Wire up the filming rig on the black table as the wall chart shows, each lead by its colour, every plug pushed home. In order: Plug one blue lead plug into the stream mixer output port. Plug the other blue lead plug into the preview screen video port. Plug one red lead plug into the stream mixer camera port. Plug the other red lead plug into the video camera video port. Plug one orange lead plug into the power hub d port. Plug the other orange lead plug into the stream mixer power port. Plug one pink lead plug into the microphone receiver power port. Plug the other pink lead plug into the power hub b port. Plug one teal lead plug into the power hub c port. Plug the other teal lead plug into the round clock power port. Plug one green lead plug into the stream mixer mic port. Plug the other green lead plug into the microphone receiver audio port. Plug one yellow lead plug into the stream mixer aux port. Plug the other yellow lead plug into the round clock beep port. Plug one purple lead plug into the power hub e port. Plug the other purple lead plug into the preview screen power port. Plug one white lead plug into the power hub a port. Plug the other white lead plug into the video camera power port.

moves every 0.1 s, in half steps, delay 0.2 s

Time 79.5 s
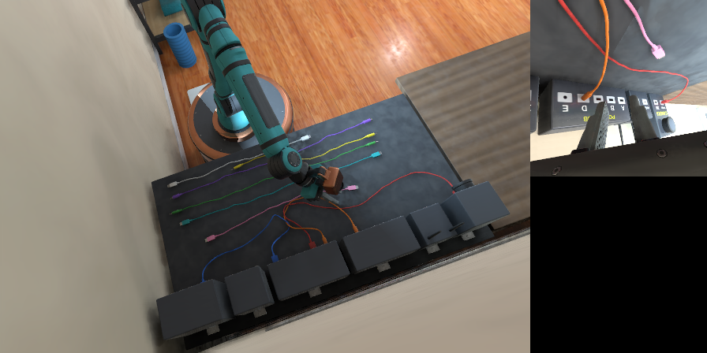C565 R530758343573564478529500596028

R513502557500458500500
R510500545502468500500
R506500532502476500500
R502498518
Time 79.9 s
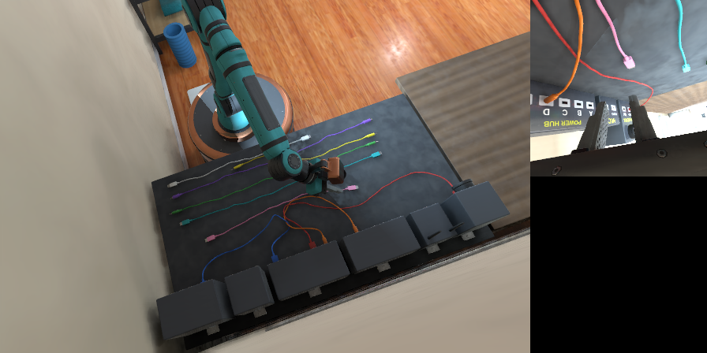C565 R533759353577564496504501600028

hold
hold
hold
R498498502
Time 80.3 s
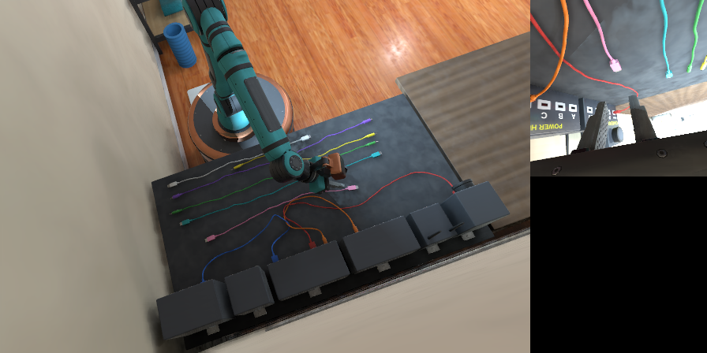C565 R534759356577564503496500600028

hold
R504504502500498500500
R522518503500496500500
R540540504500494500500
R556564505500490500500
R556578505500488500500
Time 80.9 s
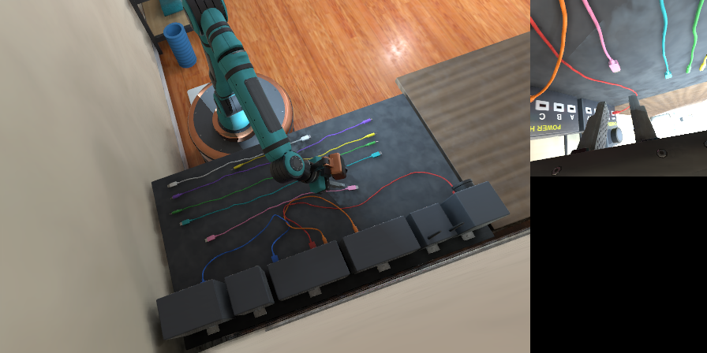C565 R536762356576564505494500600028

R542580505500488500500
R524568504500492500500
R508548503
R502530502
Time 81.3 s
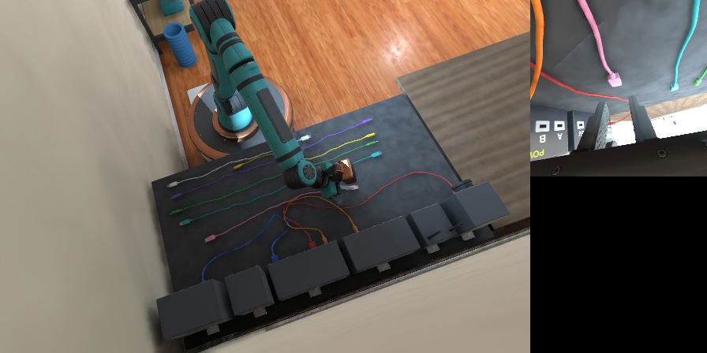C565 R544773356576564509488500599028

hold
hold
hold
hold
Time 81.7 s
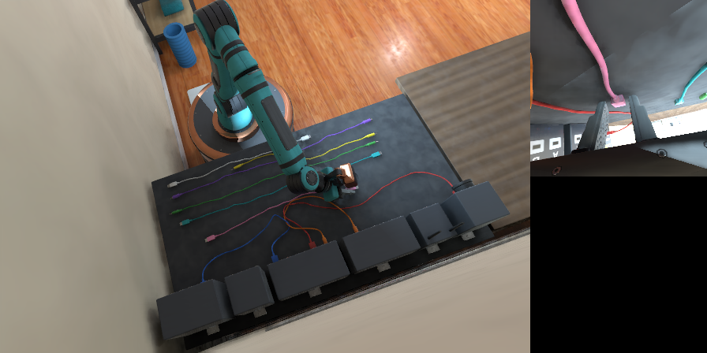C565 R545779356576564510488500599028

R498496502500500500472
hold
hold
hold
R500492502
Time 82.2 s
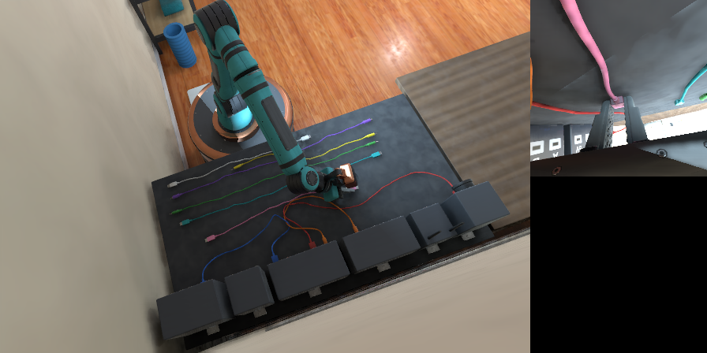C565 R545779356576564510488499599015

R500478502
R502458500498502500500
R508434497498508500500
R519424492498518500500
R536430486500530500500
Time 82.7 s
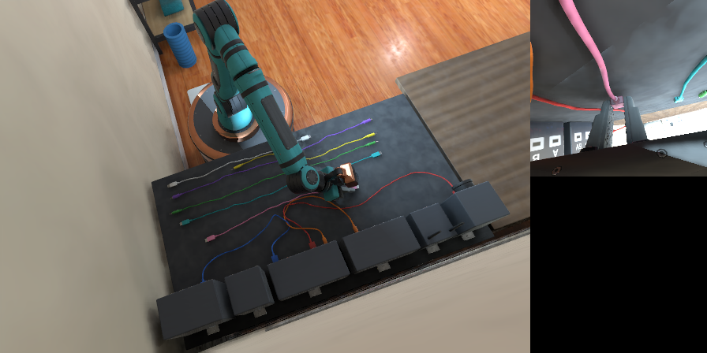C565 R545775356576564509488500599015

R546448482500542500500
R551470478500548500500
R554484479498550498500
R552494479498552498500
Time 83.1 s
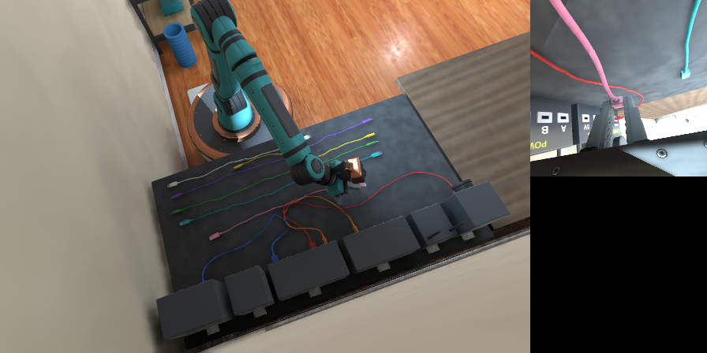C565 R551765353576565497505499600015

R552498482498552498500
R550498484498552500500
R546498486498550501500
R542498487498546501500
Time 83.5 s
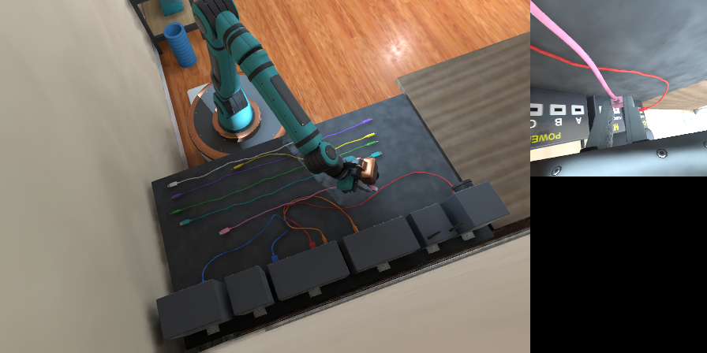C565 R560764350572565475534500594015

R538496491499540498500
R534494492499536498500
R531494492499534498500
R529496492500532500500
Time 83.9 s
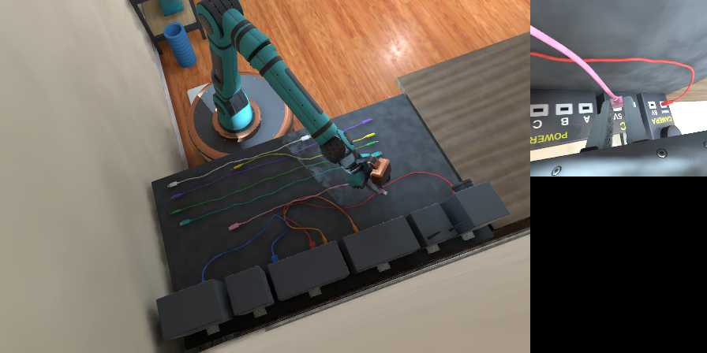C565 R567765348563565457557500583015

R528498493500530500500
R527496492500532500500
R529496492499532499500
R530496490497534500500
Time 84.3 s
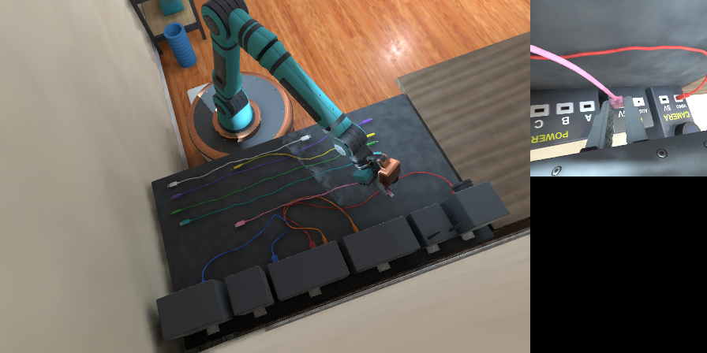C565 R572765346554565447570500571015

R537502482497538500500
R544506471497544500500
R549516463498546499500
R545518458498542499500
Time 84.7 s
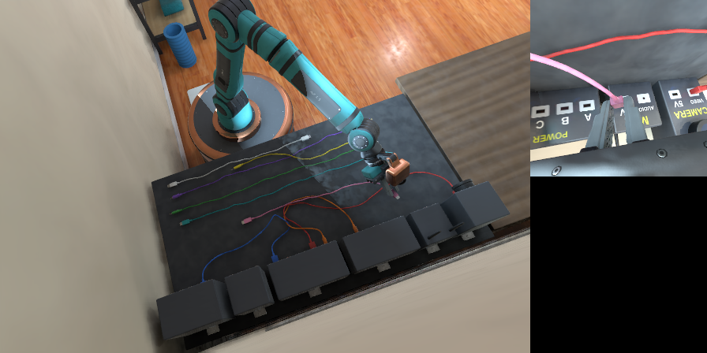C565 R578765344542565437583500556015

R537518461498532499500
R525512470498522499500
R514506482
R505500493500506500500
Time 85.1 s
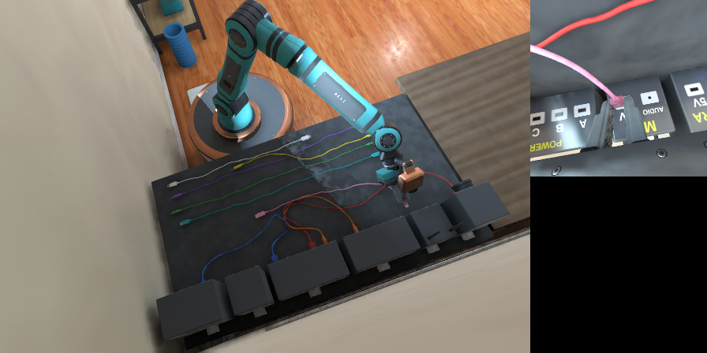C565 R585769337527565429593500536015

hold
R499496502
hold
hold
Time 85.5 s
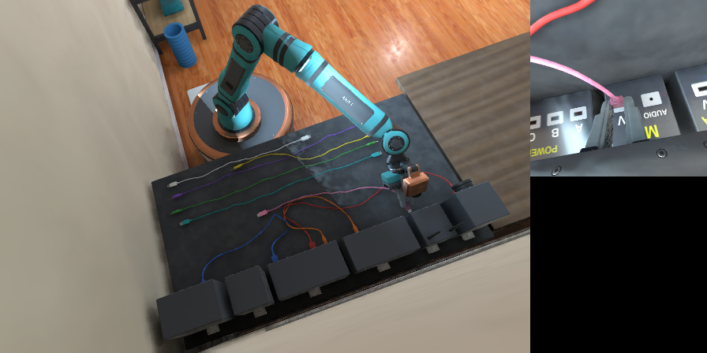C565 R587769335524565428595500532015

R499498502
R501500498
R504502495
R503500491
R504498489
R502496488
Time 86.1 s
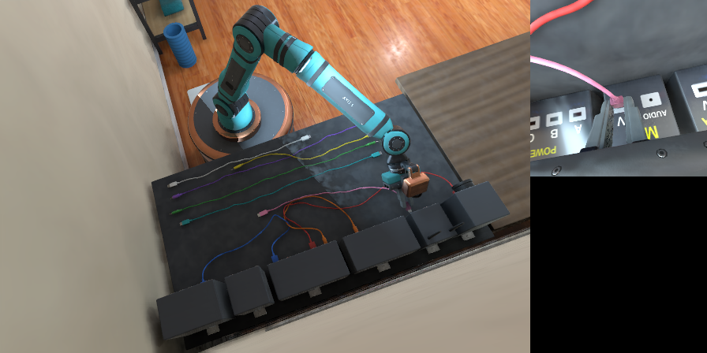C565 R588770334524565428595500532015

R504498489
R504498489
R504498489
R503498486
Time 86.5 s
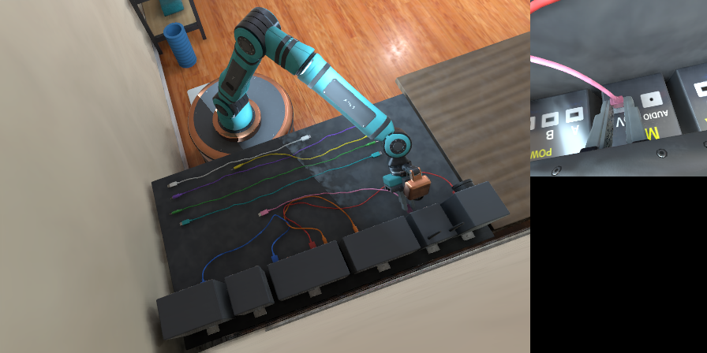C565 R588770332524565428595500532015

R505498485
R506498483
R506498483
hold
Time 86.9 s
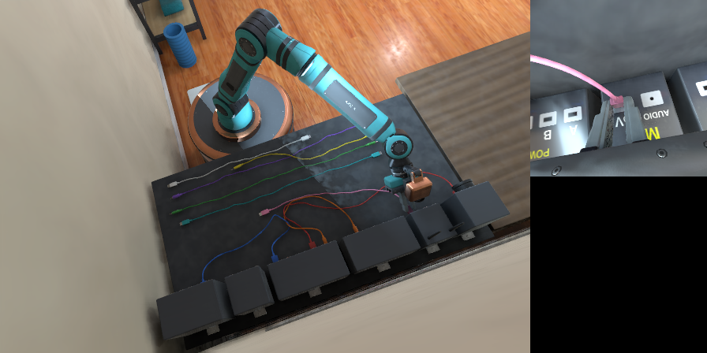C565 R588770332524565428595501532015

R502498494
R501498498
R500498500
hold
